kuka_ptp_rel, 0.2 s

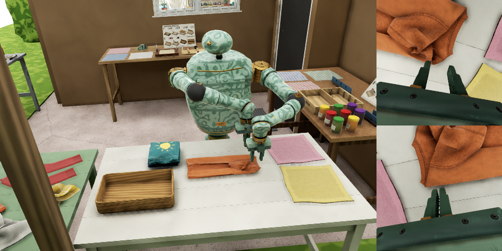R joints 105 -11 -114 97 107 -78 130, 367 104 878, 15 1 -99, 3 -100 -1, 4. L joints 82 25 -83 85 118 -112 -81, 509 118 882, -11 0 -99, -6 100 0, 36. Torso joints 304. Base. Camera 1669 -257 1736, -88 3 -48, 7 100 -5

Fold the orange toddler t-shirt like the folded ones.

R: PTP_REL {A1 0.02, A2 0.08, A3 0.00, A4 0.11, A5 -0.05, A6 0.03, A7 0.04}
R: GRIP(7.0)
L: PTP_REL {A1 0.07, A2 -0.13, A3 -0.46, A4 1.67, A5 0.03, A6 0.18, A7 1.76}
SET_base({forward 8.2, left 6.3, turn_left 0.09})
